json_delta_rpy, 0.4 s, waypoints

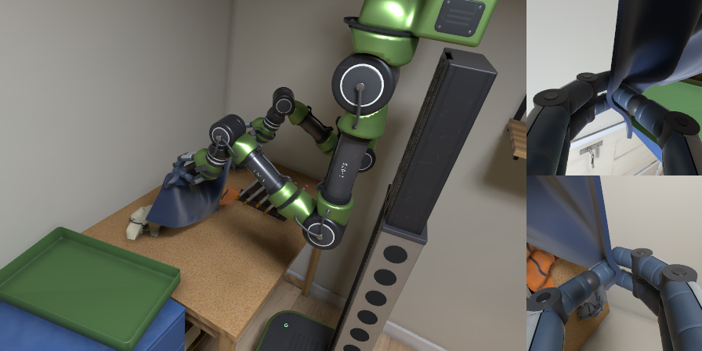R 489 -108 372, 85 -6 -53, 52 -14 84, 0, tips 0 -7 144, 12 5 146, -12 5 146. L 531 193 374, 84 -11 -53, -52 8 -85, 0, tips 0 7 145, 12 -6 147, -12 -7 147. Base. Camera 36 956 939, 25 -81 -52, -92 -37 13

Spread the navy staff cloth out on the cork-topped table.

{"right": {"position": {"x": -0.3, "y": 1.9, "z": -0.6}, "rotation": {"roll": 0.3, "pitch": 0.9, "yaw": 0.4}, "thumb": {"thumb_x": 0.0, "thumb_y": 18.4, "thumb_z": -9.8}, "index": {"index_x": 0.0, "index_y": -15.2, "index_z": -7.6}, "middle": {"middle_x": 0.0, "middle_y": -15.5, "middle_z": -7.6}}, "left": {"position": {"x": 0.1, "y": 1.1, "z": -0.8}, "rotation": {"roll": 0.0, "pitch": 0.7, "yaw": 0.1}, "thumb": {"thumb_x": 0.0, "thumb_y": -22.0, "thumb_z": -12.0}, "index": {"index_x": 0.0, "index_y": 18.9, "index_z": -9.8}, "middle": {"middle_x": 0.0, "middle_y": 17.4, "middle_z": -8.3}}, "base": {"forward": -0.4, "left": 0.0, "turn_left": 0.0}}
